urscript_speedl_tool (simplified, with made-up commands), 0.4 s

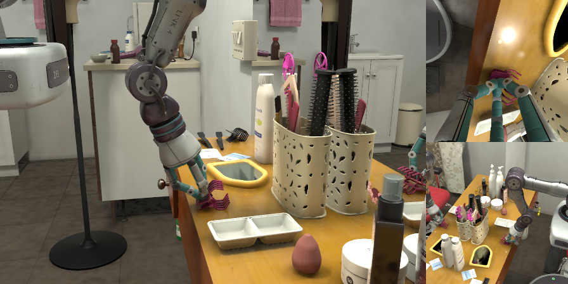R -26 298 734, 38 92 12, 92 -38 -3, 0, tips 0 -4 122, 4 2 122, -4 2 122. Camera 326, 0 26 96, 100 1 0

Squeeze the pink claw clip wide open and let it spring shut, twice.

speedl(in_tool([0.007, 0.032, -0.043, 0.00, 0.00, 0.00]), a=5)
rq_move(160)
set_thumb([0.000, 0.000, 0.000])
set_index([0.000, 0.000, 0.000])
set_middle([0.000, 0.000, 0.000])
